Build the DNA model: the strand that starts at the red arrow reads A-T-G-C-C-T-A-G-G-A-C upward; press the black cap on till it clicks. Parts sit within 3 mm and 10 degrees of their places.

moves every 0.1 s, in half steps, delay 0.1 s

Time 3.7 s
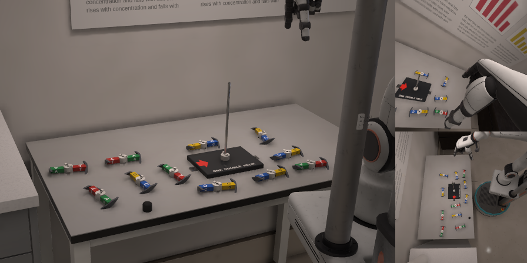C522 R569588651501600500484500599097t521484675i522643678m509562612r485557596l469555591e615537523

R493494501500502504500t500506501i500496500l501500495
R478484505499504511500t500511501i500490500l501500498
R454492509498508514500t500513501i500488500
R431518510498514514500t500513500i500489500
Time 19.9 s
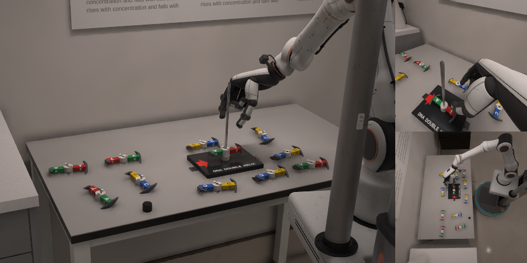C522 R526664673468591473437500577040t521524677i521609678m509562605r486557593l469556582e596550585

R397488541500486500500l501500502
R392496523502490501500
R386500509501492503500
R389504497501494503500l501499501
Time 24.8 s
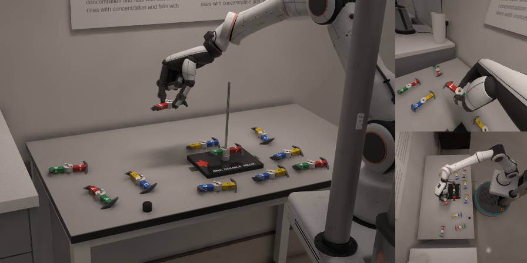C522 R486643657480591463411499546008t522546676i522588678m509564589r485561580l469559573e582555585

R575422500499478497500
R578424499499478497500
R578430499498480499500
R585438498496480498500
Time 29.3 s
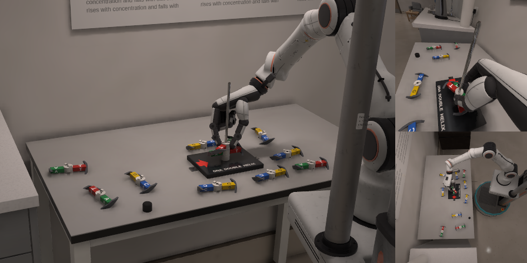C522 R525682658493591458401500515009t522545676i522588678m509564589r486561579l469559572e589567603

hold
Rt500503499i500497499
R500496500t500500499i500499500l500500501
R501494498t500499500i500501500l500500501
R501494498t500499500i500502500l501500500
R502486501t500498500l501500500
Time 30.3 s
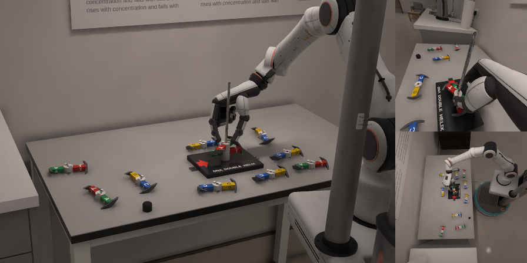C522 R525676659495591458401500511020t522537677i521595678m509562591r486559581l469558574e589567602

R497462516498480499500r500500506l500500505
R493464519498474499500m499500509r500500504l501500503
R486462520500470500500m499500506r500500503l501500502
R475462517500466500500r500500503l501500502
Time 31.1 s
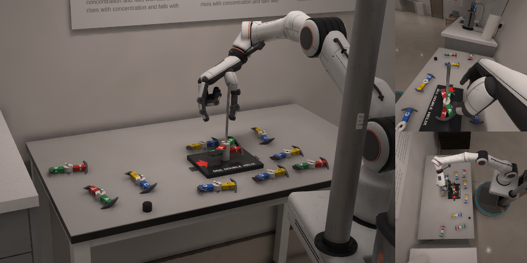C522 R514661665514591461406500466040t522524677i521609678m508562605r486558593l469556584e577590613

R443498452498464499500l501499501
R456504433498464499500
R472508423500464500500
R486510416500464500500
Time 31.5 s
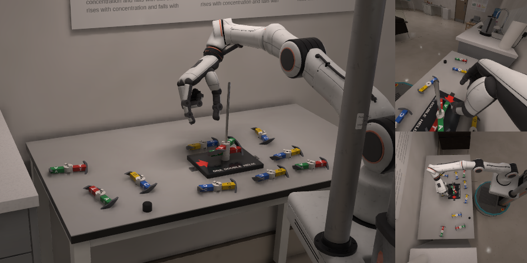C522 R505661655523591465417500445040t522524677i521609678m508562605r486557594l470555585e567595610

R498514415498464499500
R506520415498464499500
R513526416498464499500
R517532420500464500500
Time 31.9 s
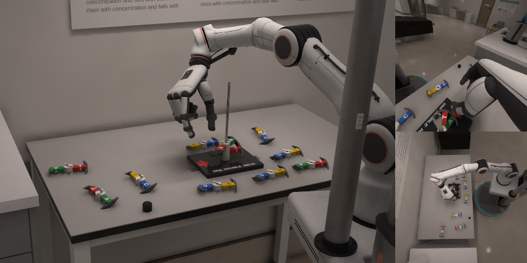C522 R505665638532591473435500424040t522524677i521609678m508562605r486557594l470555585e563584601

R522538424500464500500
R527544429498464499500
R531550433498464499500
R531552442498468499500
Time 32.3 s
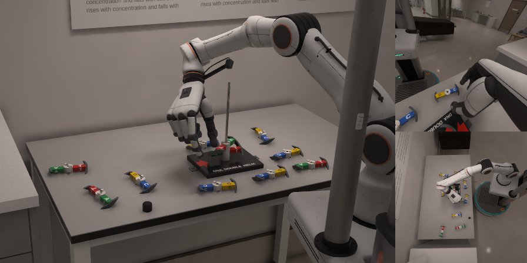C522 R511674623538591483459500409040t522524677i521609678m508562605r486557594l470555585e560577594

R529548452498472499500
R522542466500480500500
R514530480500488500500
R507516490
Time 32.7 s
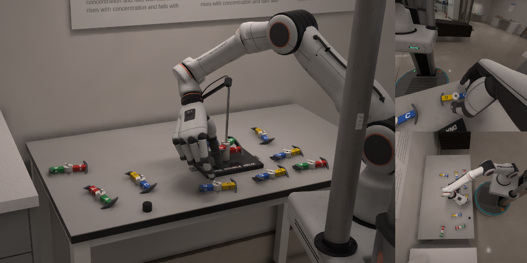C522 R516684614541591490476500403040t522524677i522609678m508562605r486557594l470555585e557577591

hold
hold
R503498499
hold
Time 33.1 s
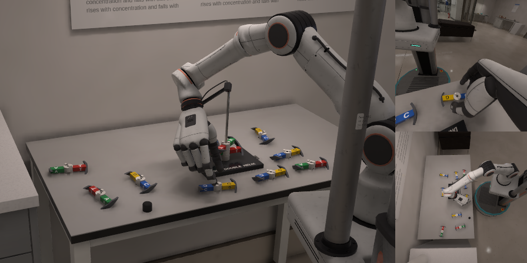C522 R517686614541591490478500403040t522524677i522609678m508562605r486557594l470555585e557577591

hold
R503508499t500503500i500498500
R504518500t500508500i500493500
R504528500t500513500i500488500
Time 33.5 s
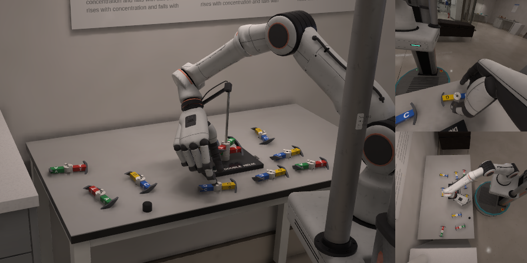C522 R517687614541591490477500403038t522525677i522608678m508562605r486557594l470555585e557578592

R504530500t500512500i500488500
R503526499t500511500i500488500
R501518498t500510500i500488500
R501508498t500510500i501488500
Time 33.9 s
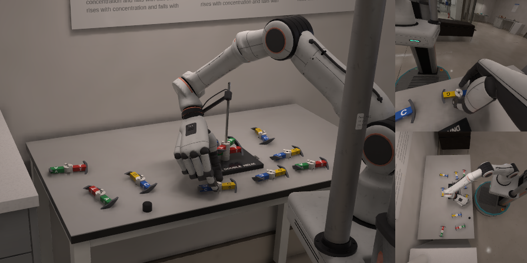C522 R517694614542590490477500403017t522540677i522594678m508562605r486557594l470555585e555581593

Rt500500499i500498499
Rt500505498i500494498m500500498r500501498l500501498
Rt501511496i501489496m501500495r500500496l501500496
Rt501516496i502486496r500500496l501501496
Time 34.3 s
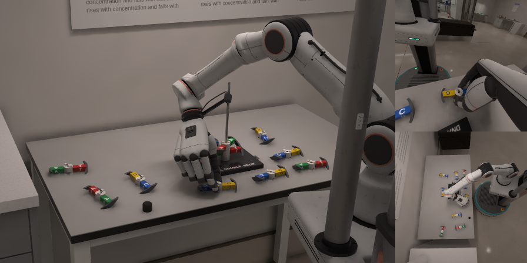C522 R517695614541591490477500403010t522544676i522587678m509562604r486557593l470556584e555581593

Rm500500495r500500496l501501496
R503494499m500500496r500500496l501501496
R503482499500502500500i502486496m500500496r500500496
R501464503500504500500m500500496r500501496l500501497
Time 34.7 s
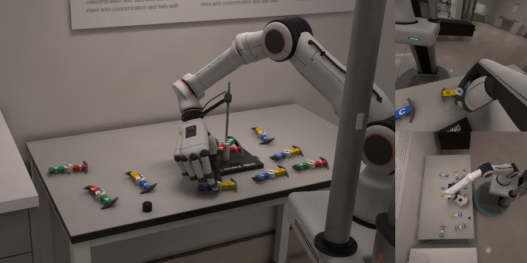C522 R517694614541591490477500403008t522545676i522587678m509563598r486557588l470557579e556580593

R498444508500512500500m500500496r500501496l500501497
R497428516500522500500m500500496r500501496l500501497
R496422522500530500500m500500496r500501496l500501497
R496422527500534500500m500500496r499501497l500501497
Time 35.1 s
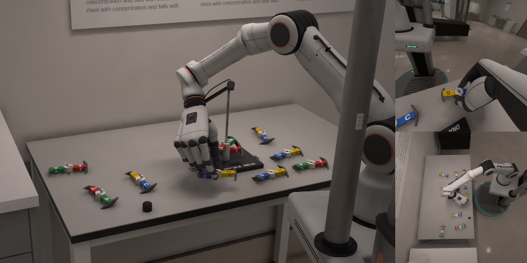C522 R516681617540591486465500406008t522545676i522587678m509563593r486558583l470558575e561574592

R495426529498536499500
R495430529498536499500m500501498r499502498l500501499
R497434530500536500500
R501432531499538502500
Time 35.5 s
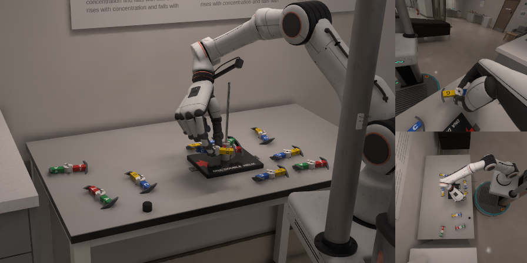C522 R514665623535590475441500419008t522545676i522587678m509563590r486559580l469559572e568569593

R503434532499538502500
R503434532500536500500
R503434532500536500500
R506436534500536500500
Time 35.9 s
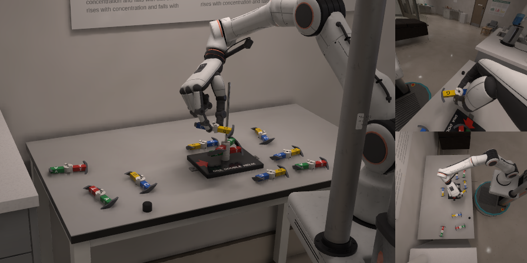C522 R513651629526590466420500439009t522545676i522587678m509564589r486560580l469560572e576563592

R509436537502536501500
R509436537502536501500
R511438538500538500500
R515440540500538500500
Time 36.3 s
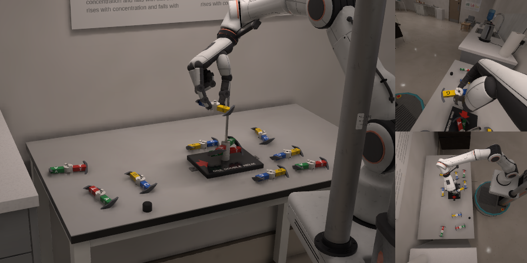C522 R514636639514590459405500468009t522545676i522587678m509564589r486560580l469560572e583558590

R519446540502536501500
R521450541502536501500
R523458537502536501500
R524464538502538501500
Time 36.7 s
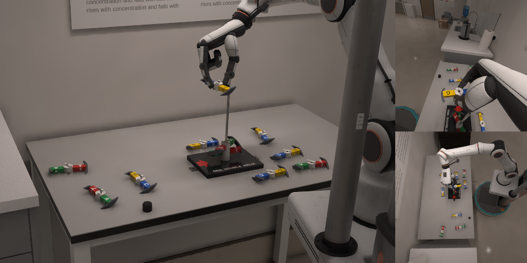C522 R516626647504590457400500492009t522545676i522587678m509564589r486560580l469560572e589554587

R530474536502538501500
R533484533502536501500
R534496527502532501500
R528504520500528500500
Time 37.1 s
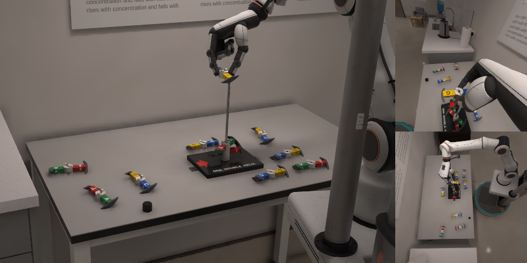C522 R522622656490590458403500523009t522545676i522587678m510564589r486560580l469560572e595549582

R522508515500520500500
R515508507502512501500
R508506502
hold
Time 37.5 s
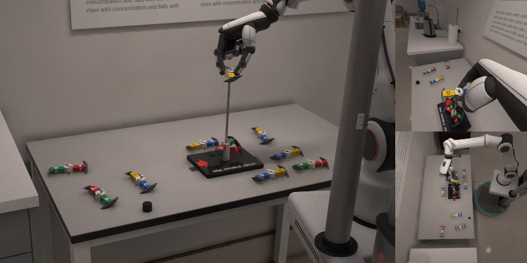C522 R525624658486590460406500533009t522545676i522587678m509564589r486560580l469560572e597548580

hold
R501498498501500498500
hold
hold
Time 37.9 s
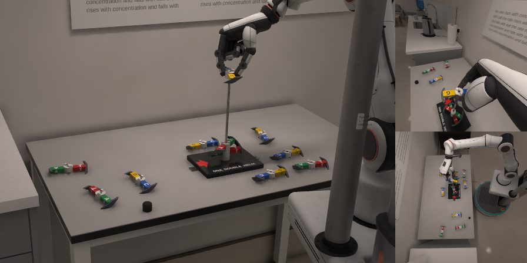C522 R525624658486591460406500533009t522545676i522587678m510564589r486560580l469560572e597548580

hold
R501500498
R501504498
R501508498
R502510496
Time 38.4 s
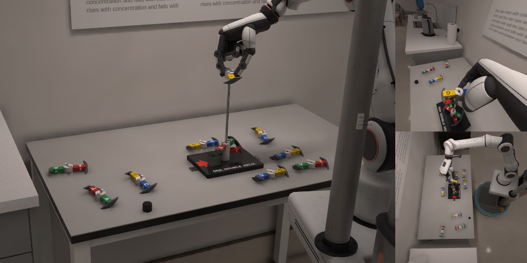C522 R525625658486591460406500533009t522545676i522587678m510564589r486560580l469560572e597548580

R502510496
R501510498
R503510499
R503510499
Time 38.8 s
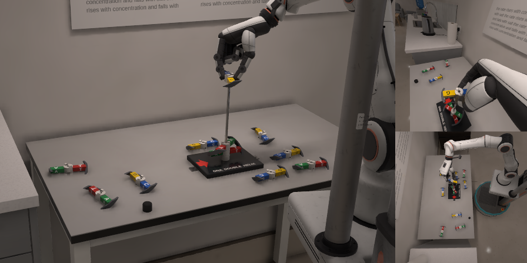C522 R525628658486591460406500533009t522545676i522587678m510564589r486560580l469560572e597548581

R503508499
hold
hold
hold
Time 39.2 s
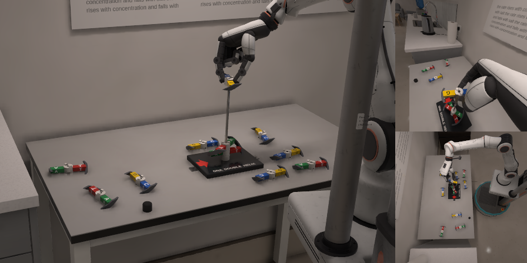C522 R525629658486591460406500533009t522545676i522587678m510564589r486560580l469560572e597548581

R502520496
R501544498t502514496r500502499
R501568498
R503580499
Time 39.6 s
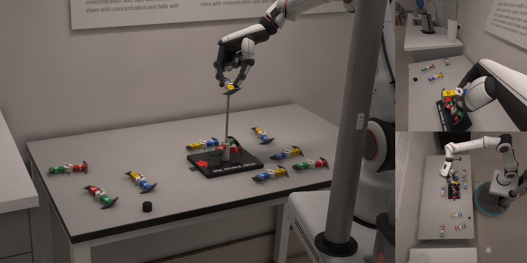C522 R524636658487591460406501533009t522545676i522587678m510564589r486561579l469560572e596550583

R503592497
R503598499
R501598498502500501500
R501596498
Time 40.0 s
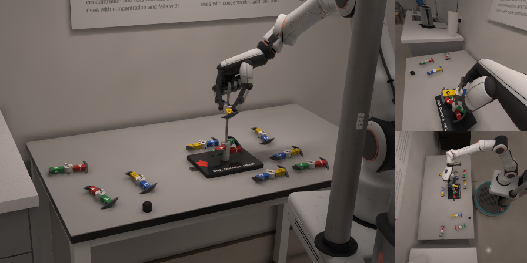C522 R525657658487590459405501532009t522545676i522587678m510564589r486561579l469560572e594555590

R501582498
R503562499
R503540499
R502524496
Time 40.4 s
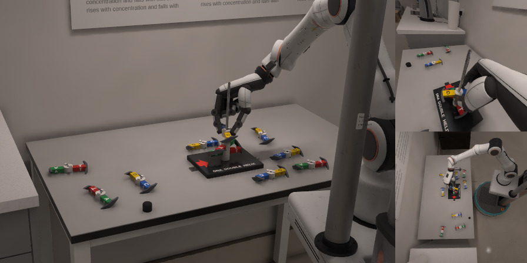C522 R525674658486590459405500532009t522545676i522587678m510564589r486561579l469560572e592560596

R503514499
R503510499
hold
R501498498
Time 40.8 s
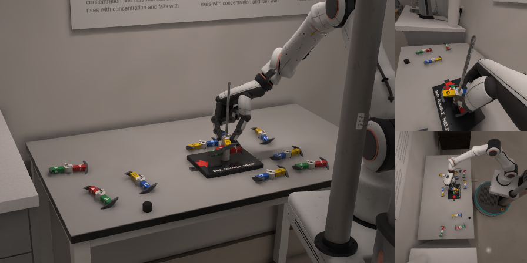C522 R525677658486591460405500532009t522545676i522587678m510564589r486561579l469560572e592561597

hold
hold
Rt501511497i501490497
R501496498t500504499i500497499
Rt500499500i500501500
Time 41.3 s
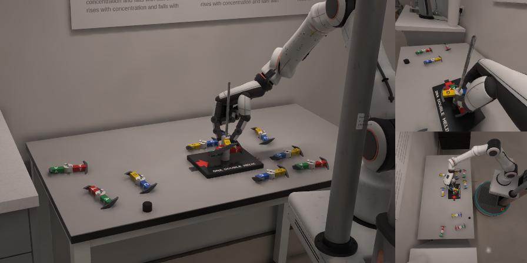C522 R525677658486591460405500532009t522545676i522587678m510564589r486561579l469560572e592560597

R503494499t500499500i500501500
R503486499t500498500i500502500
R503476499t500498500i500502500
R505464504t500494500i500506500m500499502r500499502l500499502
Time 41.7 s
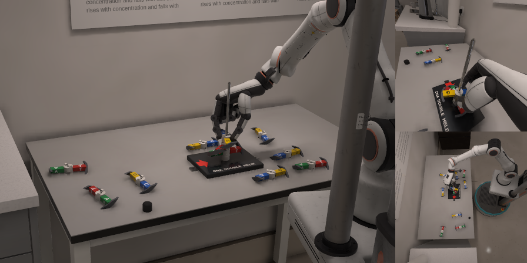C522 R525674658486591460405500532013t522542676i522590678m510564589r486561579l469560572e592559596

R506456511500502500500t500489500i500512500m500501505l500500504
R507450523500504500500t499484500i499516500m500500507r500497508l500498505
R505450537500508500500t499487500i499514500m499500508r500498505l501497508
R495462564500510500500m499500508r500498509
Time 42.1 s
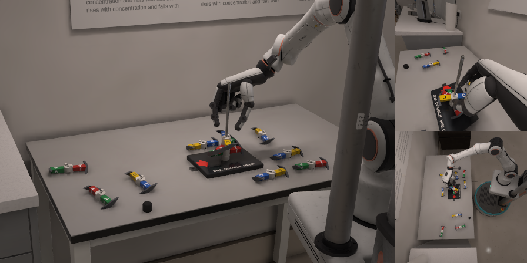C522 R525664664485591461407500536036t521527676i521606678m509564597r486558586l469557578e594558594

R481480584497512501500m499499507r500499507l501500504
R469506591497514501500m500498506r500499506l501500502
R459530583502516501500l501500502
R454558560502518501500
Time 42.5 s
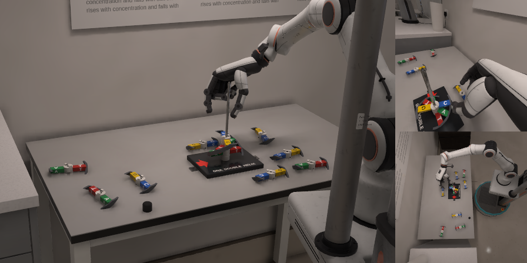C522 R517666684481590461411501546040t521524676i521609678m509561605r486557593l470556583e590570605

R453576540502518501500r500500501l501499502
R460580519504518502500
R471570506505516503500
R481554498504510502500
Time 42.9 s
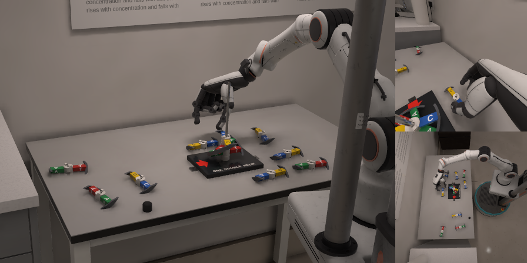C522 R509681688477590464416501555040t521524676i521609678m509561605r486557594l470555585e586579610

R491536496502506501500
R499516497
R501504498
hold
